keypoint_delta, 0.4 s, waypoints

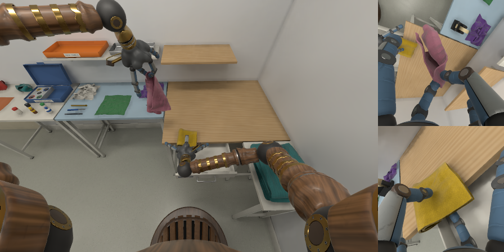R -13 861 512, 3 50 87, -2 87 -50, 57, tips 0 -38 178, 143 0 160, 0 38 179, -146 0 157. L -203 394 631, 12 93 36, -94 -1 35, 0, tips 0 11 176, 116 0 177, 1 -9 175, -115 0 177. Base. Head 0 52. Camera 1658, 0 79 61, 100 0 0

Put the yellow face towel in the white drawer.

R500500511t500501500i503500497m500500500r500500500 L500500500496500502504500499t500480485i500500500m499529477r500500500 E500500
